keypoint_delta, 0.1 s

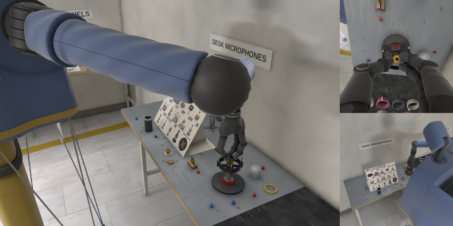R 227 645 888, 3 100 1, 87 -3 49, 12, tips 0 -18 176, 15 16 178, -15 17 178. Base. Camera 797, -1 45 89, 100 3 0

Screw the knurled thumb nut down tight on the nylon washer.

R502501497504499489492499516t500499500i500500500m500501500 B500500500
